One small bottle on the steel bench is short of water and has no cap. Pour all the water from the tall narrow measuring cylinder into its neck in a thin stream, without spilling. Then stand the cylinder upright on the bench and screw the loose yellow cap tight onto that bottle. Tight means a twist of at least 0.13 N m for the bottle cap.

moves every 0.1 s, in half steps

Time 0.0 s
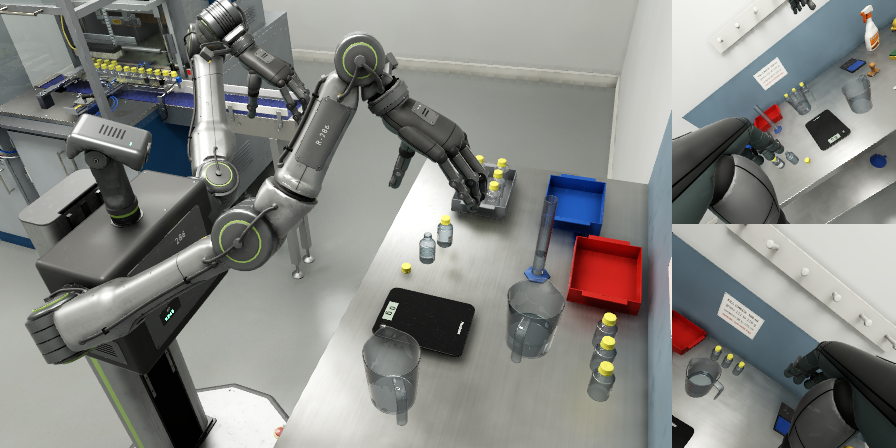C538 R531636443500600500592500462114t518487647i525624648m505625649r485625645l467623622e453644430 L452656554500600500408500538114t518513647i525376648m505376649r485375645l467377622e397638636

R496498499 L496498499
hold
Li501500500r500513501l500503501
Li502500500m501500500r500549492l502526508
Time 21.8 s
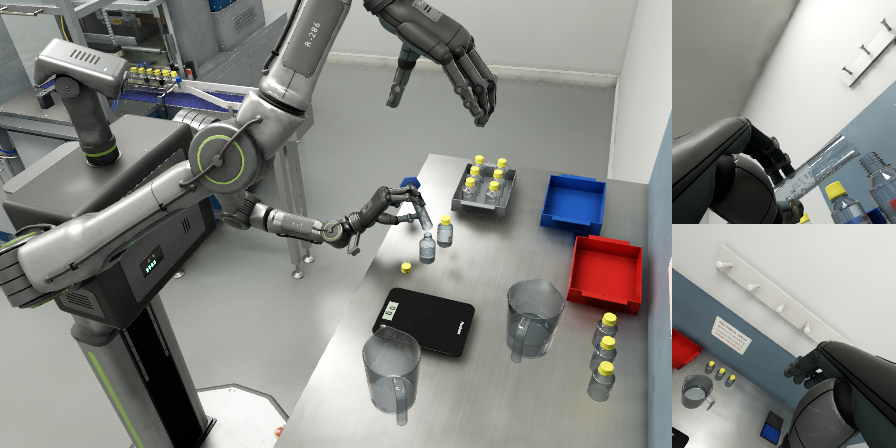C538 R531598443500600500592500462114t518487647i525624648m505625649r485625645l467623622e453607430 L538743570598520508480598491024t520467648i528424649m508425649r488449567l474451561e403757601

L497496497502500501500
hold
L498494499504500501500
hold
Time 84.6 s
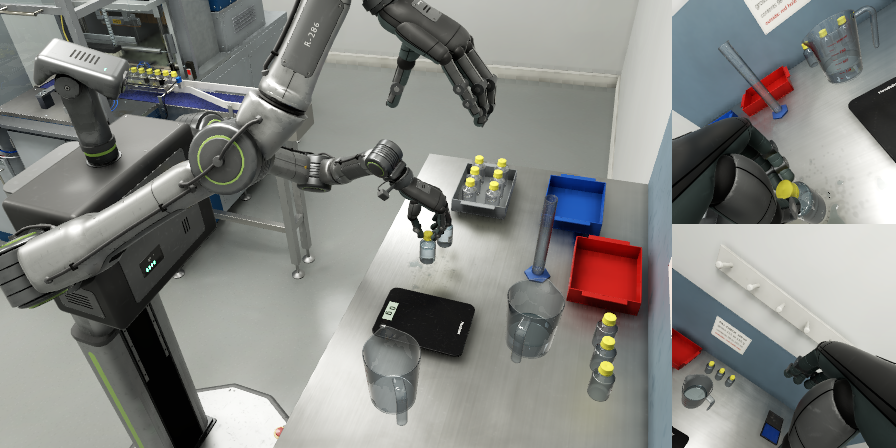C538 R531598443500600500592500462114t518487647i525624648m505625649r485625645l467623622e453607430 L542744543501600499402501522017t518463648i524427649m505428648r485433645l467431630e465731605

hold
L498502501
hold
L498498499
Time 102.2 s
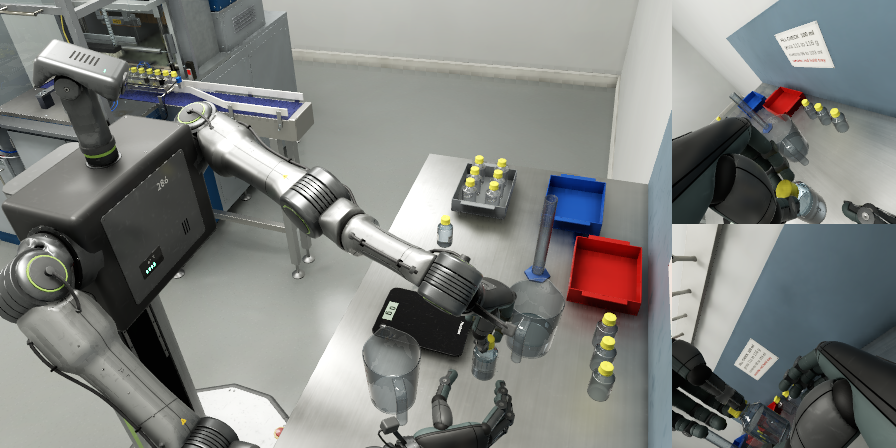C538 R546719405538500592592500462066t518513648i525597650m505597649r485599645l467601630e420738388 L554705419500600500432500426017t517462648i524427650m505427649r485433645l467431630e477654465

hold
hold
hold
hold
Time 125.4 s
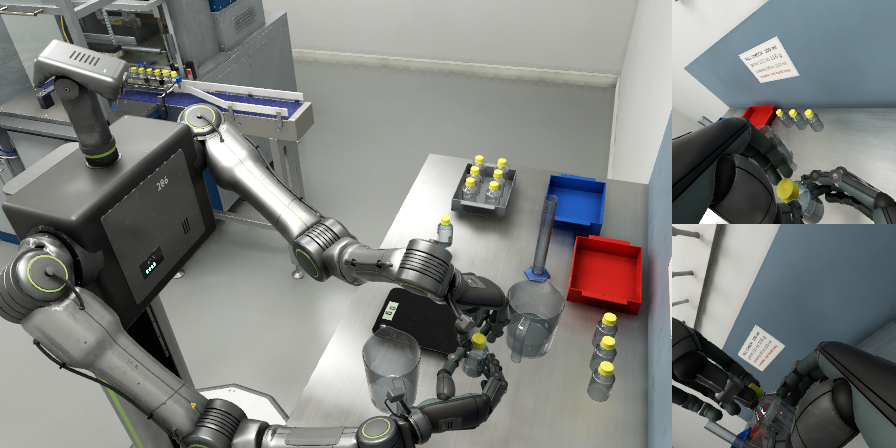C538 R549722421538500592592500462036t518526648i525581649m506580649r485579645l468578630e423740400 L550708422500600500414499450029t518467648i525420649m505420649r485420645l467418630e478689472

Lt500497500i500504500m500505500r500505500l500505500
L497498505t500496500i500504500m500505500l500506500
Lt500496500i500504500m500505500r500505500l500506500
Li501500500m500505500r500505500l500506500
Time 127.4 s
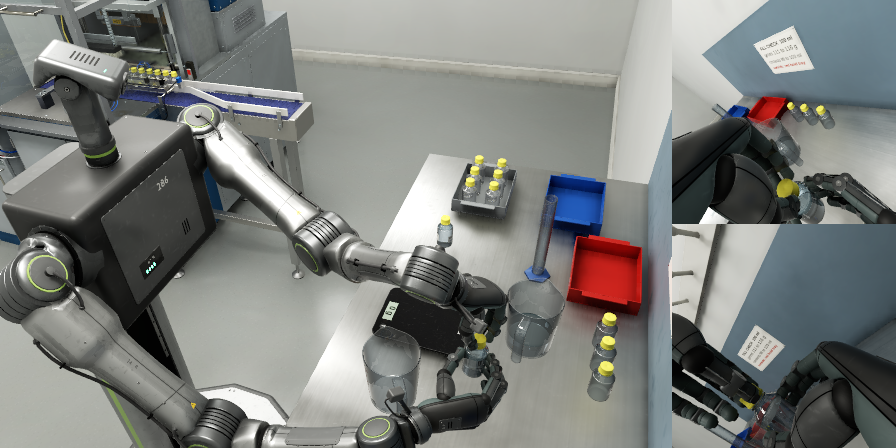C538 R549722421538500592592500462036t518526648i525581649m506580649r485579645l468578630e423740400 L550708422500600500419500442017t518461647i525425650m505427649r485432645l468430630e479685471

hold
L497498505
hold
L497498505500508500500t501479493i500513496m500508497
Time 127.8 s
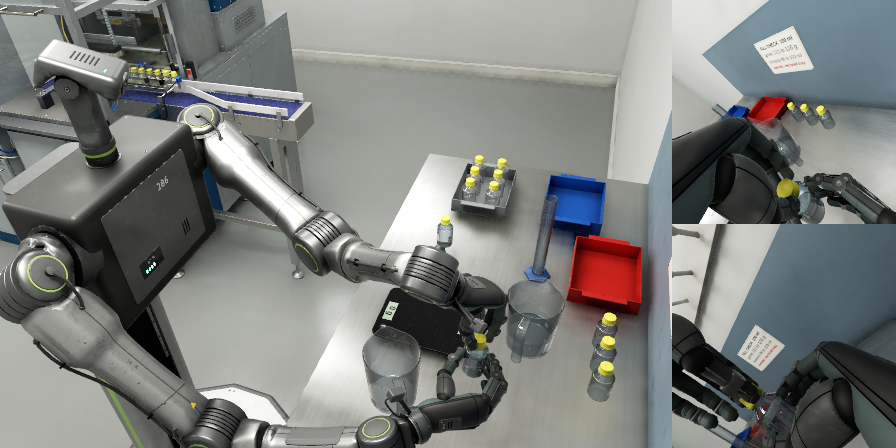C538 R549722421538500592592500462036t518526648i525581649m506580649r485579645l468578630e423740400 L550708422500600500419500442017t518461647i525425650m505427649r485432645l468430630e479685471

L497498505500526500500
L497498505500550500500t501478493
L497498505500576500500i499513495
L495498505500596500500t501477492i499514495m501509496
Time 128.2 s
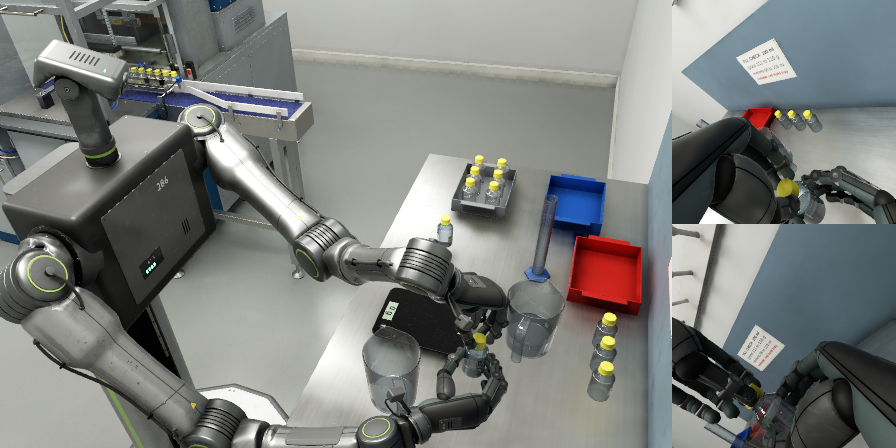C538 R549722421538500592592500462036t518526648i525581649m506580649r485579645l468578630e423740400 L550708422499600500407499462016t518460648i526426649m504427649r485432645l468430630e478692473

L495498505499608498500t501474490i499516494m501510496
L495498505499614498500t502471488i498518493m501511495
L497498505499616498500t502470487m501512495
L497498505498610499500
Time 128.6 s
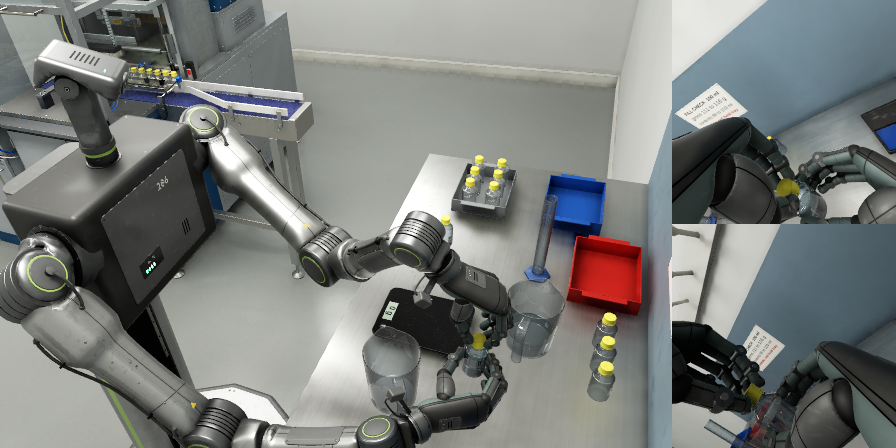C538 R549722421538500592592500462036t518526648i525581649m506580649r485579645l468578630e423740400 L550708422500600501403499523015t518459647i525426649m504427649r485432645l468430630e480704482

L497498505498594501500i499519493
L497498505498570501500
L497496505498540501500
hold
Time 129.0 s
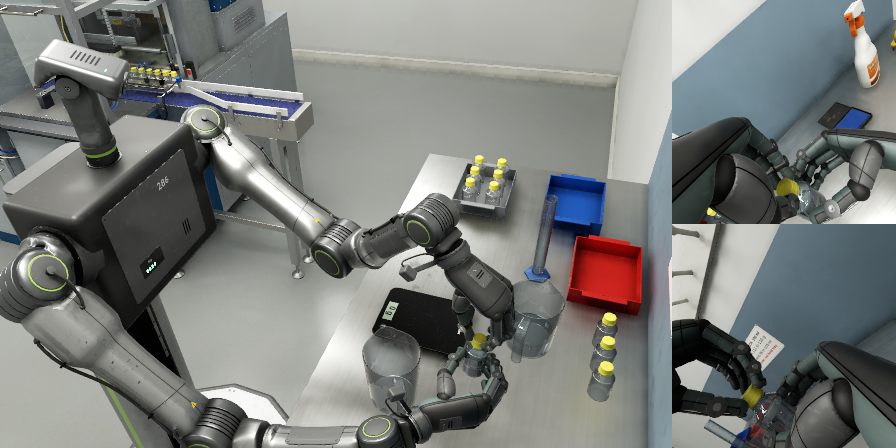C538 R550722421538500592592500462036t519526648i525581649m506580649r485579645l468578630e423740400 L550708423500600501422500563015t518459647i525425649m504427650r485432645l468430630e486705490

L496496501498506501500
L498498501t500476491i499516494m501511495
Lt500481494i499514496m501510496
hold
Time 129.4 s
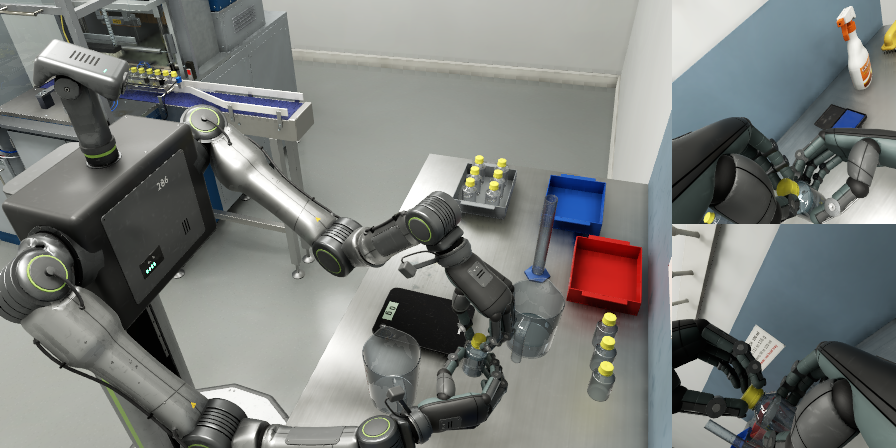C538 R550722421538500592592500462036t519526648i525581649m506580649r485579645l468578630e423740400 L550708423500600500424500565016t518460647i525425649m504427650r485432645l468430630e486705491

Lt500480493
hold
hold
L497498503500506500500
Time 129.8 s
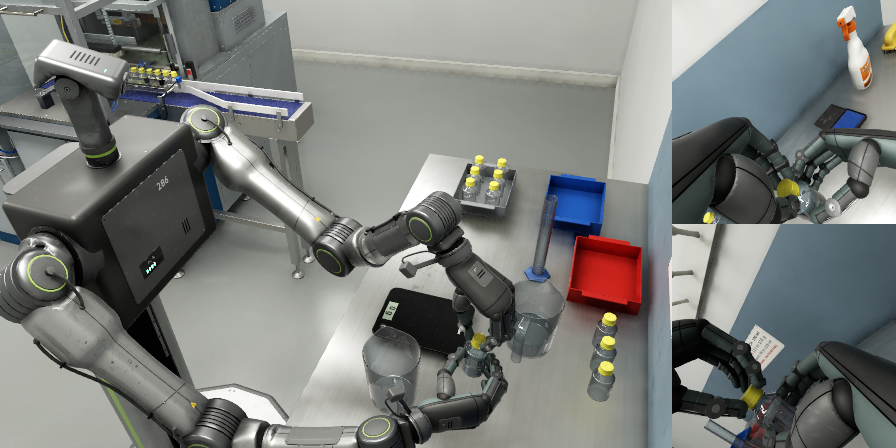C538 R550722421538500592592500462036t518526648i525581649m506580649r485579645l468578630e423740400 L550708423500600500424500565016t518461647i525426649m504427650r485432645l468430630e486705491

L497498503500516500500
L497498503500522500500
L499498502500526500500
L499498502500528500500
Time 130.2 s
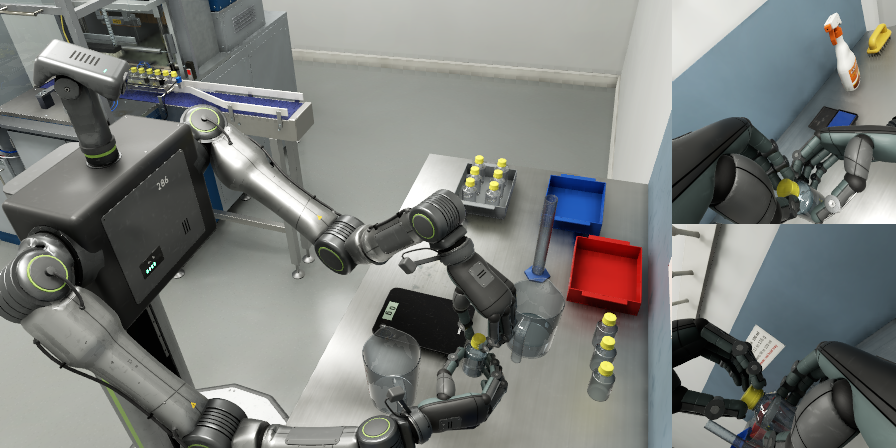C538 R550722421538500592592500462036t518526648i525581649m506580649r485579645l468578630e423740400 L550708423500600501431500572016t518460647i525426649m504427650r485432645l468430630e488705492

L499498502500528500500
L497498503500528500500t500478492i499514495
L497496503499528498500t500477492i499515495
L497496503498528499500
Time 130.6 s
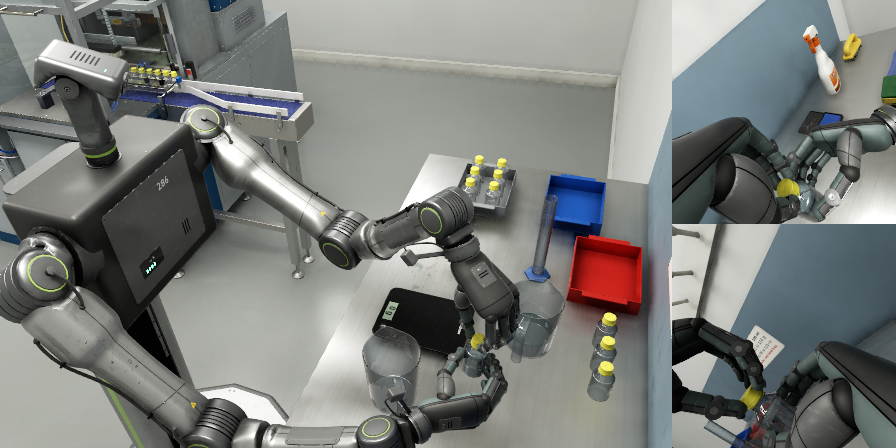C538 R550722421539500592592500461036t518526648i525581649m506580649r485579645l468578630e423740400 L550708423500600501443499582016t519460647i525426649m504427650r485432645l468430630e490703495

L499498502498528501500t500474490i499517494m501511495
L499498502498528501500t500470488i499519493m501512494
L499498502500528500500
L497498503500524500500t499470488
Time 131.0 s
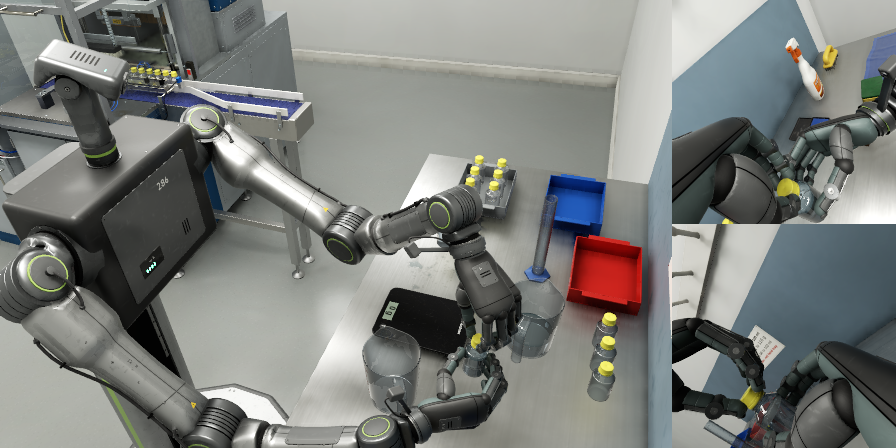C538 R550722421539500592592500461036t518526648i525581649m506580649r485579645l468578630e423741400 L550708423500600500457500590015t520460647i525426649m504428649r485432645l468430630e492702497

L497498503500518500500
R496496501500500500500 L496498501500496500500
Rt502521495m499494498r500498500
hold
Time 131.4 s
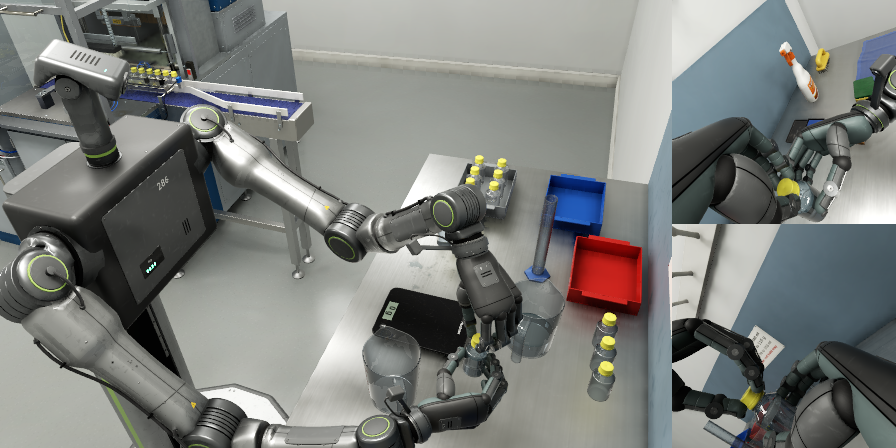C538 R550722421539500592592500461036t518526648i525581649m505580649r485579645l468578630e422741400 L550708423500600500459500591015t520460647i526426649m504428649r485432645l468430630e492701497

hold
Rr500496499
R499498502 L499498502t498471488
hold
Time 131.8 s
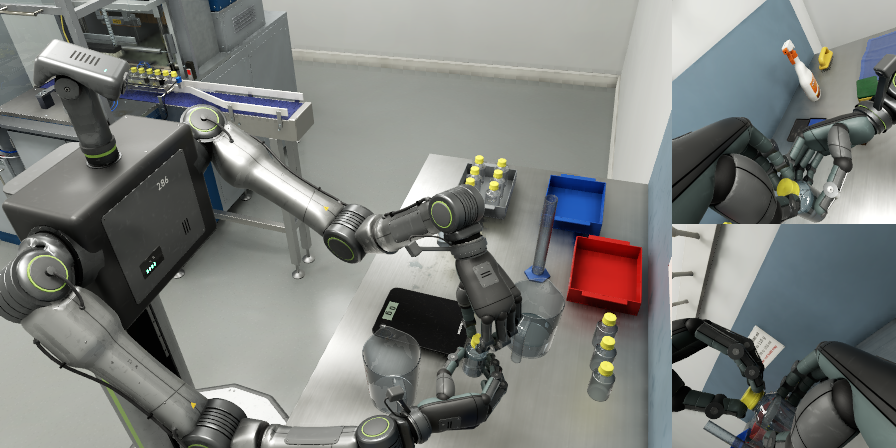C538 R550722421539500592592500461036t519526648i525581649m505580649r484579645l468578630e422741400 L550708423500600500458500591015t519460647i526426649m504427649r485432645l468430630e492701497

hold
hold
hold
hold
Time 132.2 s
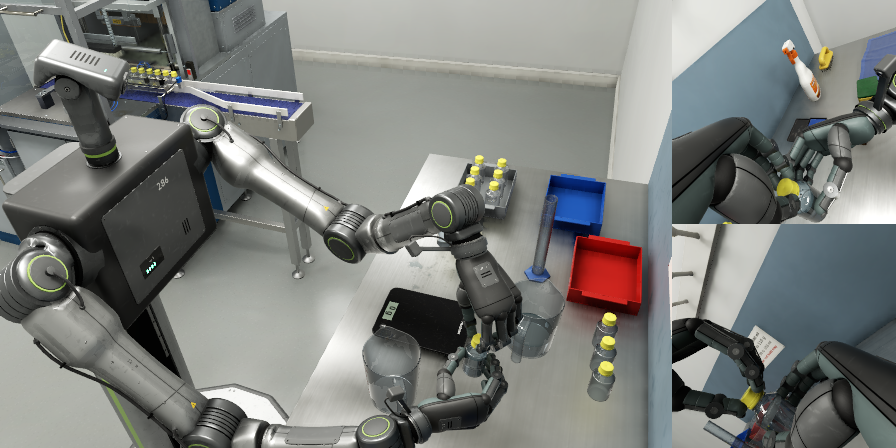C538 R550722421539500592592500461036t519526648i525581649m505580649r484579645l468578630e422741400 L550708423500600500458500591015t519460647i526426649m504427649r485432645l468430630e492701497

hold
hold
hold
hold
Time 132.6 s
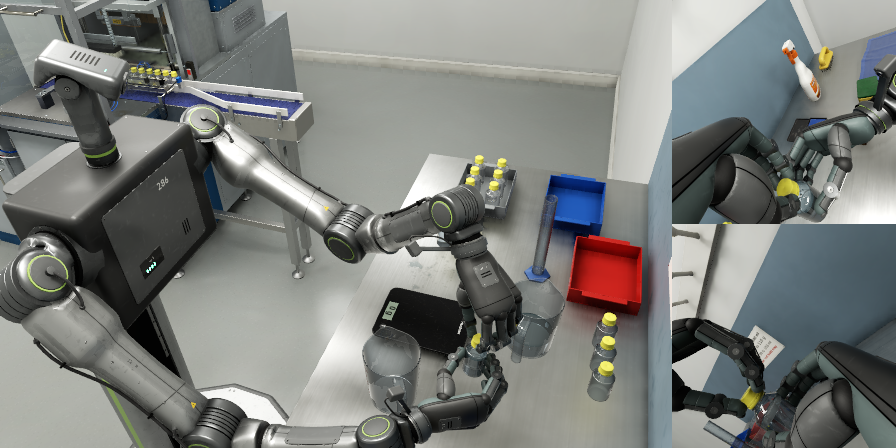C538 R550722421539500592592500461036t519526648i525581649m505580649r484579645l468578630e422741400 L550708423500600500458500591015t519460647i526426649m504427649r485432645l468430630e492701497

hold
Lt497471488m502513494
hold
hold
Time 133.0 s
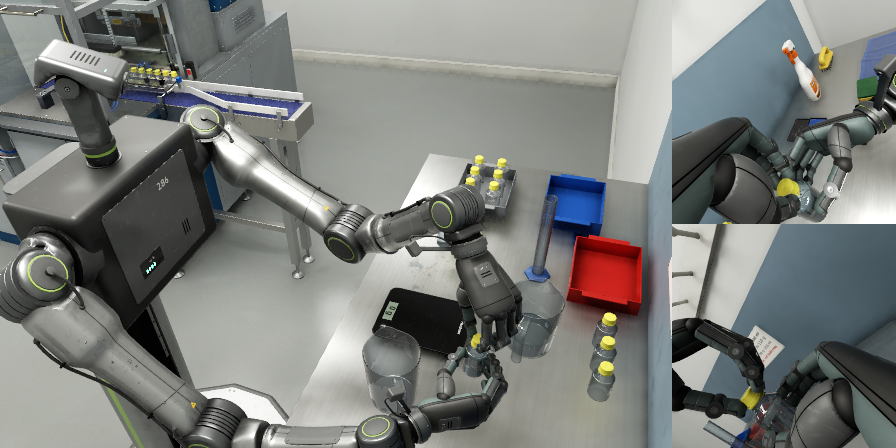C538 R550722421539500592592500461036t519526648i525581649m505580649r484579645l468578630e422741400 L550708423500600500458500591016t519460647i526426649m505427649r485432645l468430630e492701497

hold
hold
Rt500521495
hold
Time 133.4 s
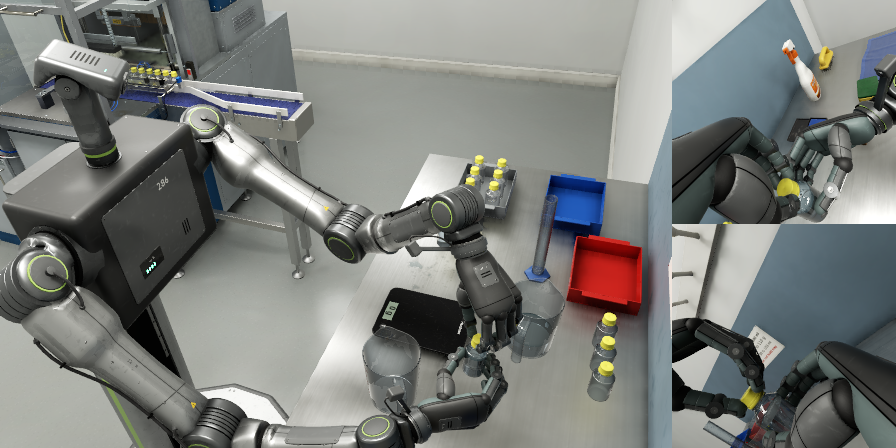C538 R550722421539500592592500461036t519526648i525581649m505580649r484579645l468578630e422741400 L550708423500600500458500591016t519460647i526426649m505427649r485432645l468430630e492701497

hold
hold
hold
L497498503500510500500
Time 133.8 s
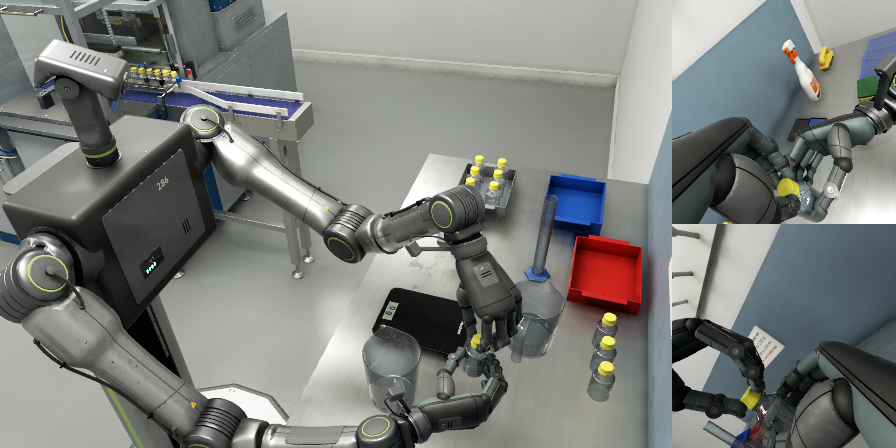C538 R550722421539500592592500461036t518526648i525581649m505580649r484579645l468578630e422741400 L550708423500600500458500591016t519460647i526426649m505427649r485432645l468430630e492701497

L497496505498518499500
L497496505498522499500
L497496505498524501500
hold
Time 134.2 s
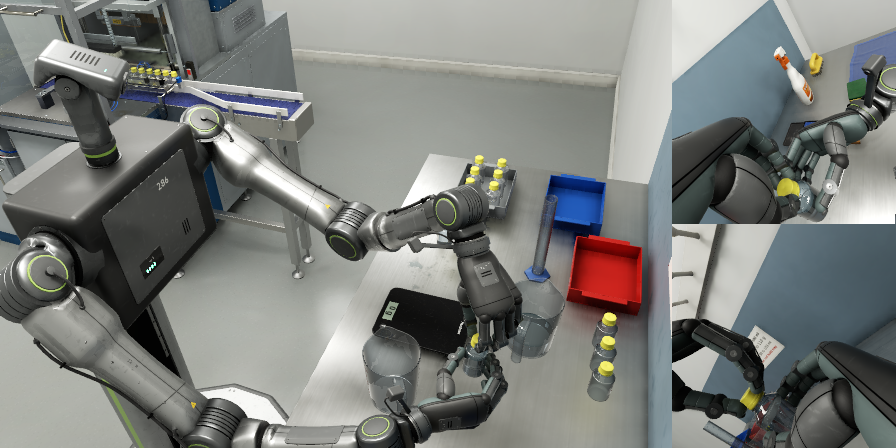C538 R550722421539500592592500461036t518526648i525580649m505580649r484579645l468578630e422741400 L550708423500600500467500594016t519460647i526426649m505427649r485432645l468430630e493700498

L499496502500510500500
hold
hold
Lt496472489
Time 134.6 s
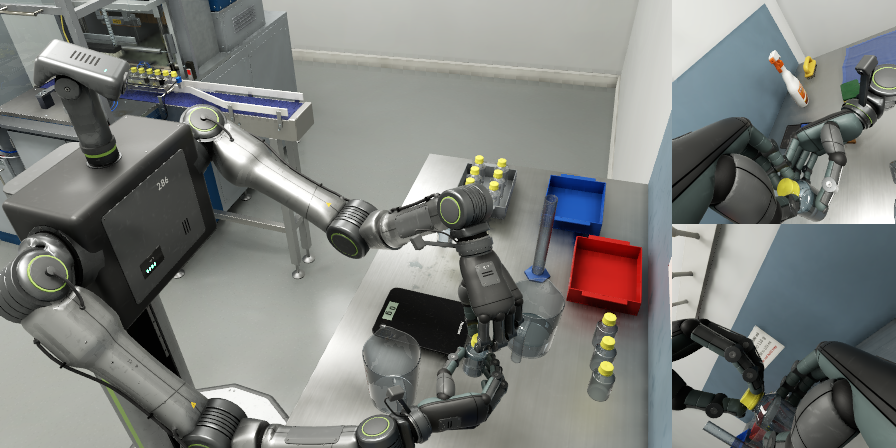C538 R550722421539500592592500461036t518526648i525580649m505580649r484579645l468578630e422741400 L550708423500600500471500596016t519460647i526426649m505427649r485432645l468430630e494699498

hold
hold
hold
L496496501
